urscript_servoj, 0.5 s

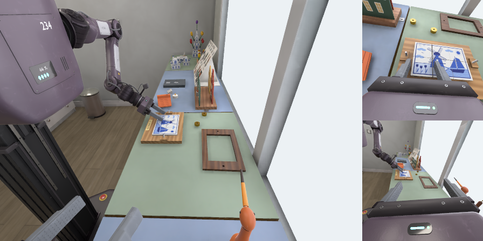R joints 21 106 -73 112 40 63 -119, 364 -301 249, 33 94 -7, 91 -29 29, 110. L joints 50 87 -133 128 54 -26 -117, 339 315 36, 80 -4 -60, 0 -100 6, 62. Torso joints 706. Base. Camera 494 -423 482, -6 84 -54, 100 5 -4
servoj([0.3584, 1.8578, -1.2778, 1.9552, 0.7059, 1.0946, -2.0830]) # right
rq_move(0) # right
servoj([0.8755, 1.5151, -2.3217, 2.2368, 0.9362, -0.4556, -2.0496]) # left
rq_move(112) # left
set_torso([0.706])
set_base([0.000, 0.000, 0.0000])

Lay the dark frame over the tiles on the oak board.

servoj([0.9000, 1.6052, -2.2890, 2.2992, 0.8388, -0.4255, -2.0634]) # left
rq_move(168) # left
set_base([0.000, 0.000, -0.0001])
